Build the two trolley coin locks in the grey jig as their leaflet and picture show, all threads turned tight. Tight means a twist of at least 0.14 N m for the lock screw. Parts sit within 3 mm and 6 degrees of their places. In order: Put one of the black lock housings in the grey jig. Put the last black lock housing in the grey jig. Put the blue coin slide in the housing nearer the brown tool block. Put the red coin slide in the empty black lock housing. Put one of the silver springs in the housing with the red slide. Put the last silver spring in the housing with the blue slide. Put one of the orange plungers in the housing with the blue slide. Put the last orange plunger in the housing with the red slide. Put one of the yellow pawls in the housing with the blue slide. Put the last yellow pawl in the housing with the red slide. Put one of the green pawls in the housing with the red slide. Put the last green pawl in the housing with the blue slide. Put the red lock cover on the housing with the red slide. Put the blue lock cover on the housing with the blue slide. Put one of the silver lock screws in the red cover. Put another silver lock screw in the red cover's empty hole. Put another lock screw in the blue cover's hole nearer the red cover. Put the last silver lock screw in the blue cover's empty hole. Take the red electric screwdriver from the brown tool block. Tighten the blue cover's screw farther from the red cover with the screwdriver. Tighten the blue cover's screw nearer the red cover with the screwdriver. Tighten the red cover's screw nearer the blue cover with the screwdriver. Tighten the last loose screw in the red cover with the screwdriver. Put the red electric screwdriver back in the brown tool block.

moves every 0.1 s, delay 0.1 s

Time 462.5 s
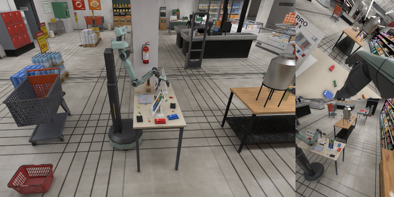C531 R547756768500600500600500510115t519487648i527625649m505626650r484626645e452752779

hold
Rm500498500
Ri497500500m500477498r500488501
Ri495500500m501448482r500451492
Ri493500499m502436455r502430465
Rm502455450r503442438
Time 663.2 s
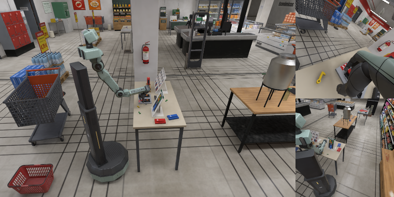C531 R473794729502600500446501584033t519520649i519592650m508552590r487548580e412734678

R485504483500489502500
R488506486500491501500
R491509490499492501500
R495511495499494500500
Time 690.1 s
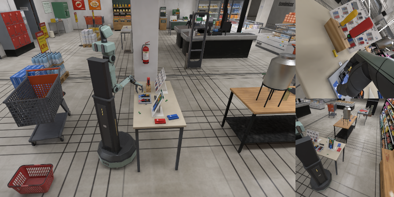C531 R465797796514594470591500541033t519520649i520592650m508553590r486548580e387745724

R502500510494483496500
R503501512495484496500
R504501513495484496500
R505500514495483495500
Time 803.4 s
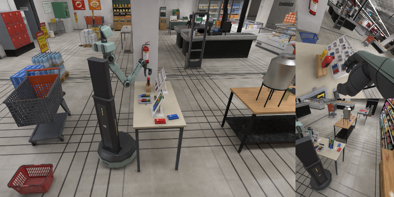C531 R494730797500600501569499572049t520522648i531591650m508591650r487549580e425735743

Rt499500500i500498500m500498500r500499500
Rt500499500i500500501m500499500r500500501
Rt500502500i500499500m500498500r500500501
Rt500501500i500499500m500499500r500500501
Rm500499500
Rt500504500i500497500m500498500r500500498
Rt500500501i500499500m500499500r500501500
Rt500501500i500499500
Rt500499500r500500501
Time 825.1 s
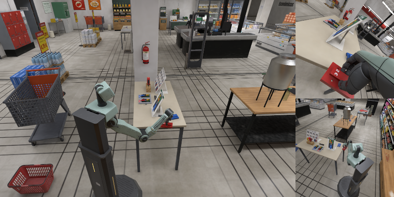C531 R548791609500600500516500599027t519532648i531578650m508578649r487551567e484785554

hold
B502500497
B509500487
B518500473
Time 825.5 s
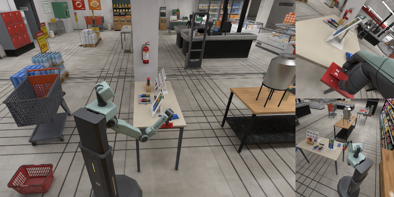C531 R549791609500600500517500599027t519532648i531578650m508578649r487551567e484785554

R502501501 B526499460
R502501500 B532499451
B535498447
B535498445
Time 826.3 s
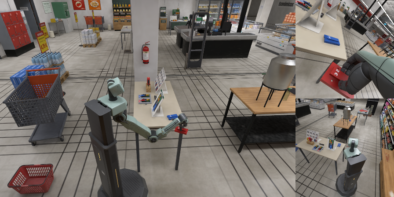C531 R586791587500600500543501590027t519532648i531578650m508578649r487551567e508785552

B504500495
R498498500 B500500510
B499500524
R499500502 B500500536
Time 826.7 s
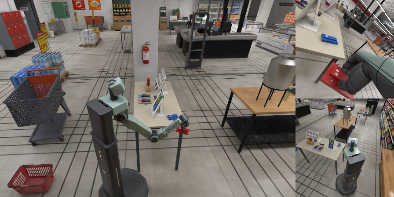C531 R586791591500600500542500591027t519532648i531578650m508578649r487551567e510785554

B500500546
R499500502 B500500553
B500500556
B500500553
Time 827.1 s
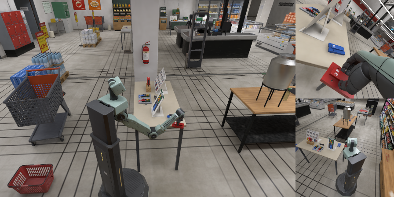C531 R577791613500600499530500596027t519532648i531578650m508578649r487551567e507785564

B500500548
B500500540
B500500528
R501499499 B500500514
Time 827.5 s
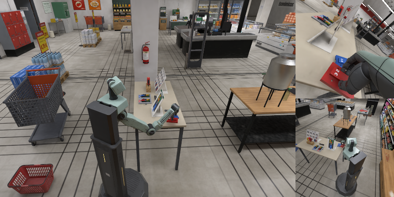C531 R564791634500600499515501599027t519532648i531578650m508578649r487551567e500785578

R501499498
hold
hold
R500500500
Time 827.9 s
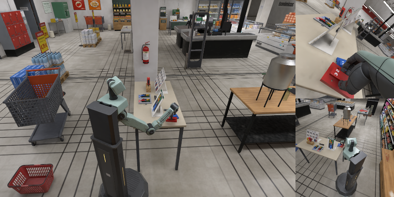C531 R563791635500600499515501599027t519532648i531578650m508578649r487551567e500785578

hold
hold
R500495506500501500500
R500490514501502501500
R500485521501503501500
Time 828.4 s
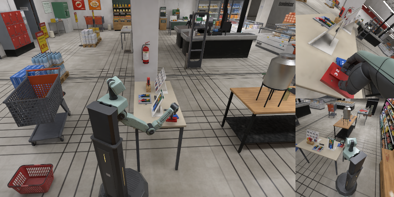C531 R563790636500600500516500599027t519532648i531578650m508578649r487551567e501784579

R501481527501504501500
R502476533502506501500
R502472538502507501500
R502470541502506501500
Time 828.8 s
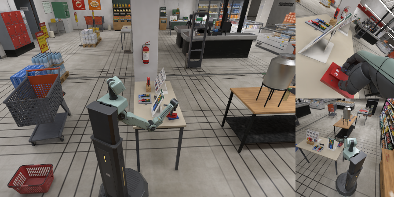C531 R564782647498600502522499598027t519532648i531578650m508578649r487551567e503779585

R502468543502507501500
R502468544503507501500
R502469544503507501500
R502468543503507501500
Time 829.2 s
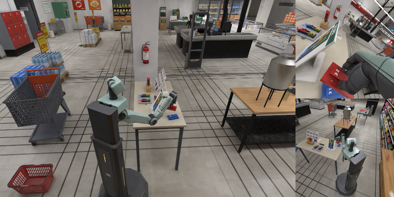C531 R565769666496600504532497595027t519532648i531578650m508578649r487551567e506767597

R501468543503507501500
R502469543503507500500
R502468543503507500500
R502468543503507500500
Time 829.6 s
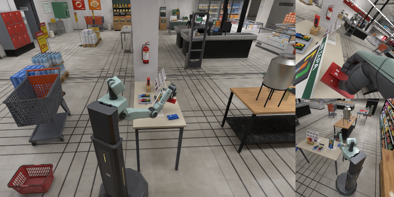C531 R565753688494599509543495590027t519532648i531578650m508578649r487551567e507748612

R501468543503507500500
R499467542503508500500
R494466540503508500500
R481466532502507500500
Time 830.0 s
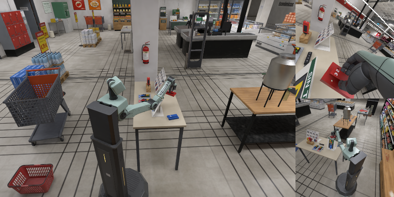C531 R565739707493599512553493585027t519532648i531578650m508578649r487551567e505728622

R467467522500505500500
R457473516499503500500
R452480513498502500500
R450489513497500500500
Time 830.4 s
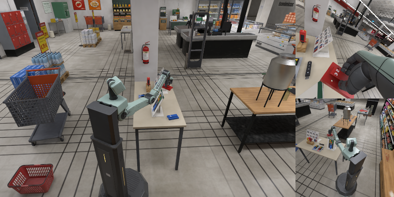C531 R550726717493599513559494581027t519532648i531578650m508578649r487551567e496725630

R449497514496497500500
R451510516496495500500
R455521517496492500500
R461530519497490499500
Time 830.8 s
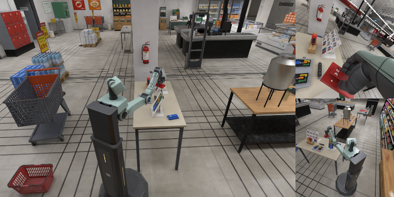C531 R528727723493599507554497584027t519532648i531578650m508578649r487551567e485730637

R466536520498489499500
R470540519498489499500
R473542519498488499500
R474543519499488499500
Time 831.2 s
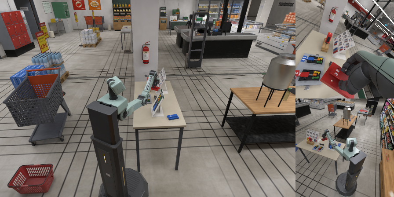C531 R515741730494600503542499591027t519532648i531578650m508578649r487551567e479737639

R475543519500488498500
R475543519500488498500
R476544519500489498500
R477543518500489499500
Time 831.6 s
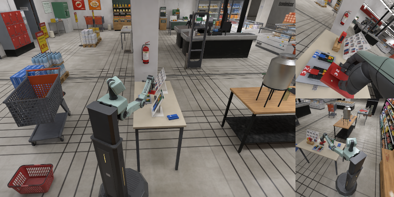C531 R503761739497600500524500597027t519532648i531578650m508578649r487551567e472745639

R478540518500489499500
R481537516501490498500
R483534514501491498500
R488530513501492499500t503516497i498489497
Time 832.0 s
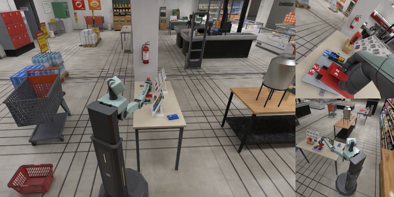C531 R493781747500600499506501600027t519532648i531578650m508578649r487551567e467749640

R491525513501493500500
R493520512501494500500
R495516510501496500500t502517496i499490497m500494498
R498512506501498500500
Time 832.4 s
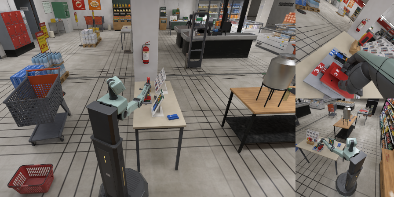C531 R488792753500600499495501600027t520532649i530578650m508578649r487551567e466743643

R500509502
R501505500
hold
hold
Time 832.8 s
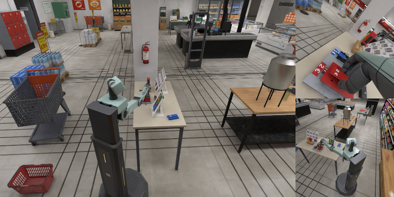C531 R488796754500600500494500600027t520532649i531577650m508578649r487551567e466742643

hold
hold
R501500501499500502500
R501501502498499503500
R500501501
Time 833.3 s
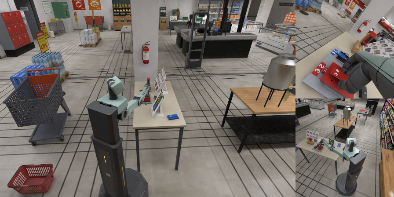C531 R488796754499600499494501600027t520532649i531577650m508578649r487551567e466740643

R499502500500500501500
R500504500
R501503500
R500503500
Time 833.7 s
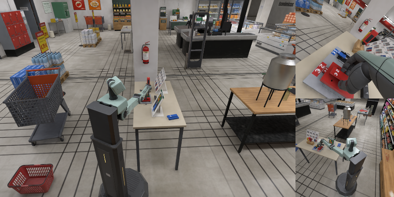C531 R488797754497600498494502600027t520532649i531577650m508578649r487551567e468733644

R500502500
R500501500
R499502500
R500502500
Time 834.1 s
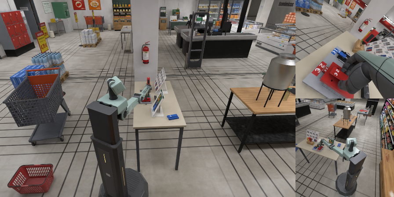C531 R488799754497600498494501600027t520532649i531577650m508578649r487551567e467733645

R500500500
hold
hold
hold
Rt501517495
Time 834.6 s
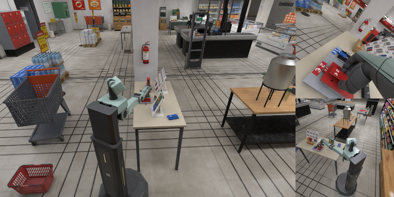C531 R488799754497600498494502600027t520532649i531577650m508578649r487551567e468732645

hold
hold
Rt501509498i499495498m500497499
Rt501500500i500500501m500499500
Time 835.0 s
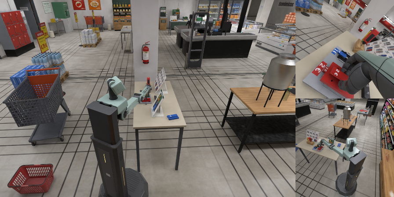C531 R488799754497600498494502600027t519532648i531577650m508578649r487551567e468732645

Rt500499500i500501500m500501500
hold
Rt500499500i500501500m500501500
Ri500501500m500501500
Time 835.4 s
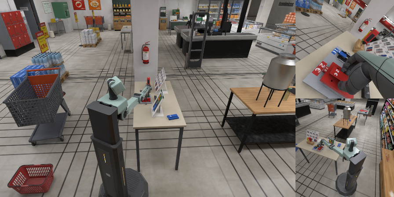C531 R488799754497600498494501600031t520529649i531579650m508580650r487551567e468732645

Rt500496500i500505500m500505500r500500501
Rt500495500i500507500m500506500r500498506
Rt500497500
Rr500499506
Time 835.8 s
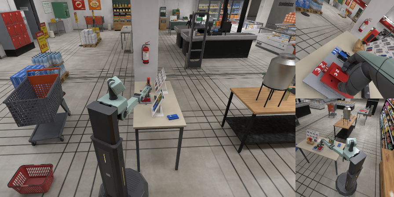C531 R488799754497600498494501600040t520526649i531585650m508585650r487550571e468732645

Rt500501500m500501500r500499507
Ri500500499r500499506
hold
R500498500
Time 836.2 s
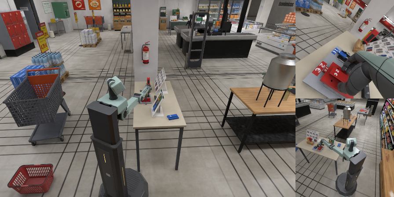C531 R488799754497600498494501600041t520526649i531586650m508586650r487548579e468732645

R500496500r500500501
R500494500
R500491499
R500488500
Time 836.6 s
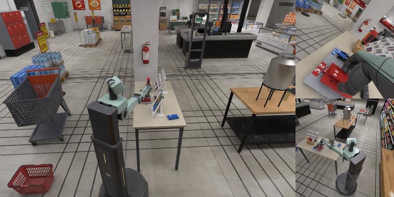C531 R488796754497600498494501600041t520526649i531586650m508586650r487548580e467734644

R500487500t500499500i500501500m500501500
R500484499
R500479499
R501472499500499500500
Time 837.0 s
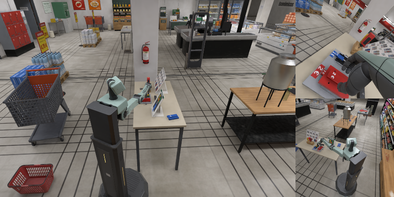C531 R488790754497600498494501600042t520525649i531587650m508587650r487548580e467735644

R502463497
R504456495500498500500
R506451493
R509449490500499500500
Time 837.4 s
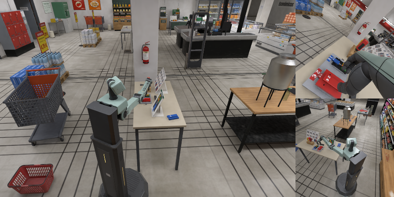C531 R490770752498600499491501600043t520525649i531587650m508587650r487548580e469731644

R512450486499498500500
R516451483499498500500
R519454479
R522459475500499500500
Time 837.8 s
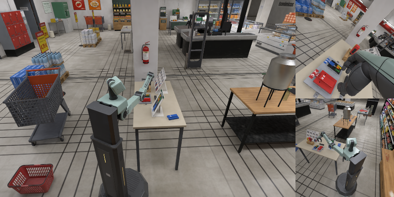C531 R495751746498600499489501599043t520525649i531587650m508587650r487548580e472726644

R525463472500498500500
R529468469499498500500
R531473465
R533478463499498500500
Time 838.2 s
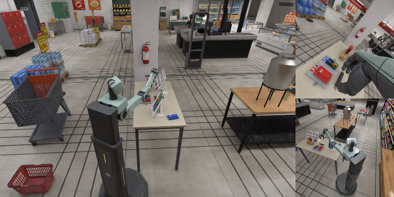C531 R507735733499600500487500599043t520525649i531587650m508587650r487548580e480723640

R535484462
R536489461499498501500
R536494460
R537496459499499500500
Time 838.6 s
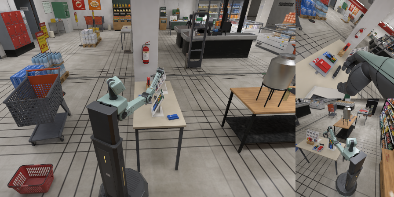C531 R524729714499600500485500599043t520525649i531587650m508587650r487548580e494725632

R536499460499498500500
R536502460
R536507460500499500500
R536510461500498500500
